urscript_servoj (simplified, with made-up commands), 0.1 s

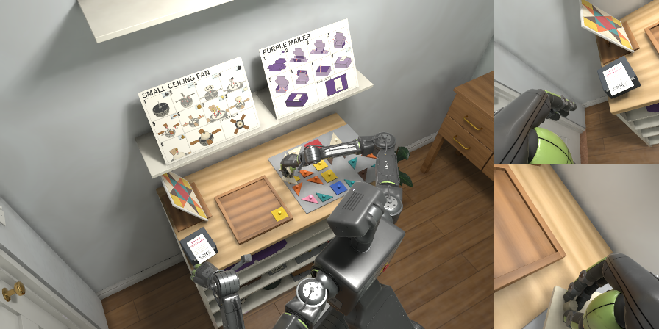R joints 89 59 -94 111 59 -60 53, 515 -235 902, -1 -1 -100, 99 14 -1, 6, tips 15 35 125, 25 56 126, 6 55 125, -10 42 59, -22 40 53. L joints 88 99 -44 125 100 -93 28, 309 399 1124, -1 -1 -100, -100 0 1, 96, tips 15 12 123, 21 -106 124, 4 -106 125, -13 -107 122, -28 -104 102. Torso joints 372. Base. Camera -173 638 2400, 46 -41 -79, -72 -70 -5
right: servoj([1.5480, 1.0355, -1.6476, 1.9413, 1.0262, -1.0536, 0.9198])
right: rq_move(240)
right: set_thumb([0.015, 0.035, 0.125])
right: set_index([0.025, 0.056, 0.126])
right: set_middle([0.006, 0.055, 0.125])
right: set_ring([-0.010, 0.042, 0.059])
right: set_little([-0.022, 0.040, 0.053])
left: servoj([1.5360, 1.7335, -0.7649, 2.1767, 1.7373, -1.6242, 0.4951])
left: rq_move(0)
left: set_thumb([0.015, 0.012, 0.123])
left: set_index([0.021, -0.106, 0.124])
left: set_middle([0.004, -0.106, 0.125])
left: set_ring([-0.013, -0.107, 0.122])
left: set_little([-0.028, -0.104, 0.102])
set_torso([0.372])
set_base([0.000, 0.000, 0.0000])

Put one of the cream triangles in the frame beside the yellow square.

right: servoj([1.5271, 0.9010, -1.6262, 1.9388, 0.9988, -1.0873, 0.9689])
right: rq_move(255)
right: set_thumb([0.017, 0.043, 0.123])
right: set_index([0.023, 0.051, 0.124])
right: set_middle([0.006, 0.053, 0.125])
right: set_ring([-0.010, 0.042, 0.058])
right: set_little([-0.021, 0.040, 0.054])
left: servoj([1.5362, 1.7338, -0.7655, 2.1770, 1.7376, -1.6233, 0.4950])
set_base([0.000, 0.000, 0.0002])
